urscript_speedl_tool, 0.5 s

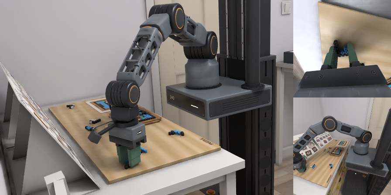R -81 398 862, 0 100 0, -74 0 67, 29. Base. Camera 1208, -2 25 97, 100 8 0

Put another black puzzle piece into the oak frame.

speedl(in_tool([-0.021, 0.018, -0.046, 0.00, 0.00, -0.06]), a=5)
rq_move(191)
set_base([0.000, 0.000, 0.000])
